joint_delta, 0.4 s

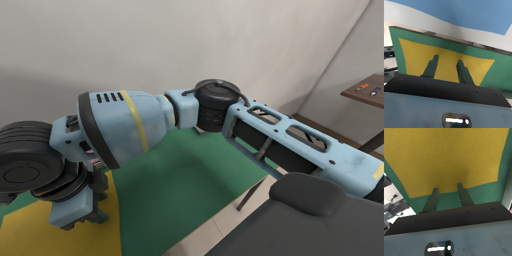R joints 129 -1 -87 92 92 -93 4, 437 90 797, -1 0 -100, 100 -2 -1, 44. L joints 148 66 -110 126 -83 85 -33, 434 300 797, -1 0 -100, 100 -1 -1, 44. Torso joints 241. Base. Camera 235 -43 1147, 64 -39 -67, -52 -85 0

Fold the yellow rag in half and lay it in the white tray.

R485518489520485511500500 L480499493498479484501500 B500500500
